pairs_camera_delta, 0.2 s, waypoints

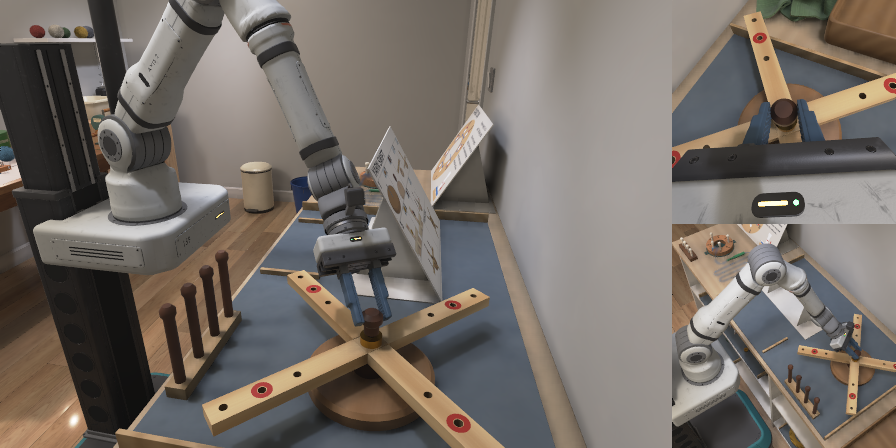R 50 127 607, 24 88 -41, -95 12 -29, 30. Base. Camera 480, -1 -92 -39

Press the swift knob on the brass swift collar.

position x=-1 y=-3 z=-2 rotation rx=-0.1 ry=+0.1 rz=-0.3 grip=-11 | base forward=+0 left=+0 turn_left=+0.0
